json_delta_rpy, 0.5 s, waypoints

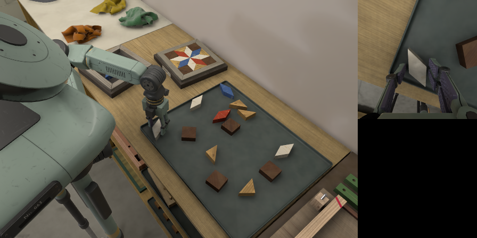R 491 -57 38, 0 0 -100, 10 -99 0, 51. Base. Camera -35 -512 882, 54 36 -76, 55 -83 -1

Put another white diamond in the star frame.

{"arm": {"position": {"x": 0.0, "y": -0.2, "z": -1.2}, "rotation": {"roll": -0.3, "pitch": 0.0, "yaw": 0.4}, "grip": 0.09}, "base": {"forward": 0.1, "left": -0.2, "turn_left": 0.0}}
